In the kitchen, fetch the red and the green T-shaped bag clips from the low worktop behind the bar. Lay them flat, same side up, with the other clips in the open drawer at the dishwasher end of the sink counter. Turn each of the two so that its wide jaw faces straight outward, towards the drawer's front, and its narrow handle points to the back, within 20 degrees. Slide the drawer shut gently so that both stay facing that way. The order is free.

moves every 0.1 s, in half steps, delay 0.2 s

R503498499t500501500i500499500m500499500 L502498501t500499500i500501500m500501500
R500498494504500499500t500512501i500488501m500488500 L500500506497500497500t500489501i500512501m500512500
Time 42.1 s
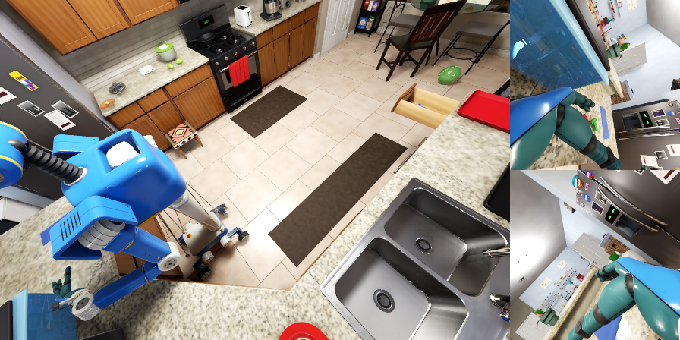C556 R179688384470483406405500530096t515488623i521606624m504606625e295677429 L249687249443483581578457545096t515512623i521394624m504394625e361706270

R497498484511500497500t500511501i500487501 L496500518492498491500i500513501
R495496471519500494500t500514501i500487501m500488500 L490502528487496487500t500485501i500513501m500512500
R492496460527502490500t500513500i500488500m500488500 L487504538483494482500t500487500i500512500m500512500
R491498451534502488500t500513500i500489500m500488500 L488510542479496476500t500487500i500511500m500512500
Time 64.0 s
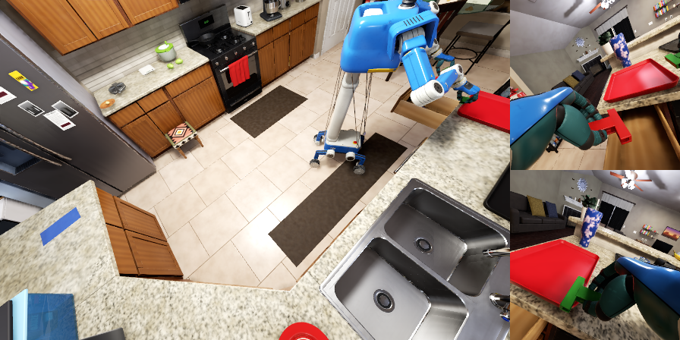C556 R792706480539591508559482421019t515530623i521564625m504563624e693658443 L803707556519592465410531530016t515469624i521437625m504438624e793650658

R512516521488470504500 L492526499510540501500e500462519
R511516523488468504500 L492528497510540501500
R511516523490468505500 L491528497509540503500t500494499i499506499
R511518523490468505500 L489528496509542503500t500495499
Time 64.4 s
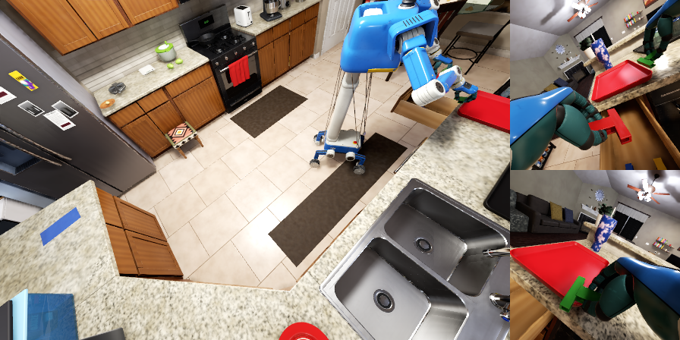C556 R794709485535593508573478435019t516530623i521564625m504563624e694657443 L801712556510594467420527553016t515469624i521437625m504438624e793645661

R511516523491466503500 L491528497508542503500t500494499i499507498
R511516523491466503500 L491532497508542503500t501495499i500506498
R511516523490466505500e522488497 L489532496508542503500t501493498
R512518521490468505500e526488498 L487534494508542503500t501494499i500505499
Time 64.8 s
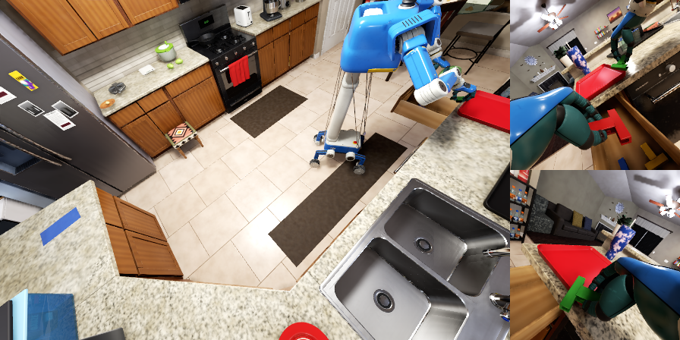C556 R795712490531595508586476455019t516530623i521564625m504563624e696656443 L799717556500596472437522575016t514469624i521437626m504438624e795639661

R512518521492468506500 L490536492508540503500
R511518523492468504500 L489540488508540503500i499505498
R511516523492468504500 L489544484508540503500
R511516523492466504500 L487554477508542501500t501493498i500506498
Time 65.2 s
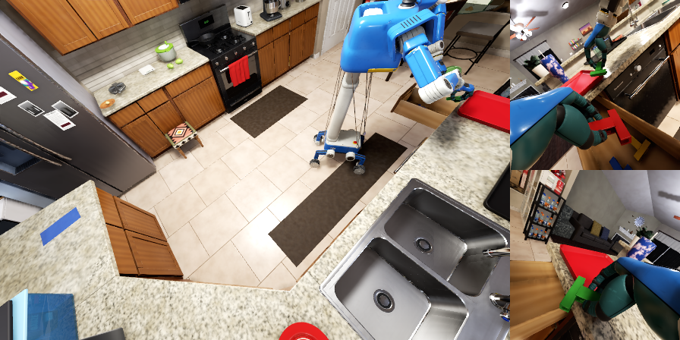C556 R797715494527596508594476474019t516530623i521564625m504563624e700654442 L796723556493597477458518589016t514469624i521437626m504438624e798635656

R512516521494466506500 L488558473508542501500t501494499
R512518521494466504500 L490552473508542501500t501493498
R512516521494466504500 L493540477508540501500i499507498
R511516525494466504500 L495526484508540501500t502492498i499508498m500501500
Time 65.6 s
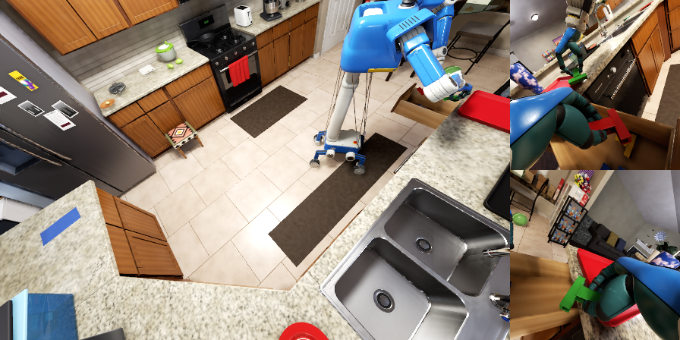C556 R799718500521597508598479500019t516530623i521564625m504563624e705652442 L793734553486598486487512598016t514469624i521437625m504438624e803633642

R511516525494466504500 L495518490508540503500
R511518525494466504500 L496512494509542503500t501495499i500506499
R511516523494466504500 L495510496509542503500i500506498e499488441
R511516523496466505500 L495508496509540503500
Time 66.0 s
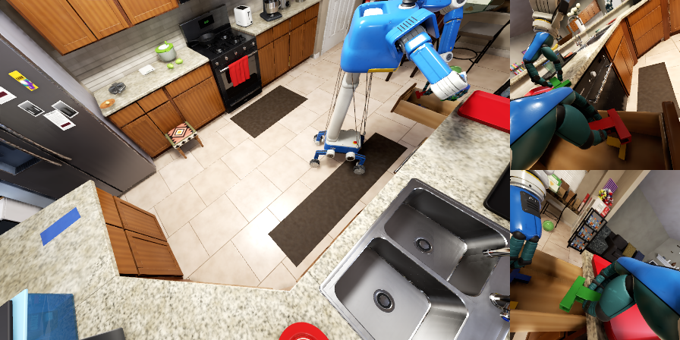C556 R801721505517598508596482523019t516530623i521564625m504563624e711649443 L791740550482598495515508599016t515468624i520437626m504438624e805631626

R512516521496468505500 L497510497507540504500t501494498
R512514521496470505500 L497508497507542504500
R511512518496474505500 L498508499509542505500
R508510513499480504500t500507499i500492498 L496506501509540505500
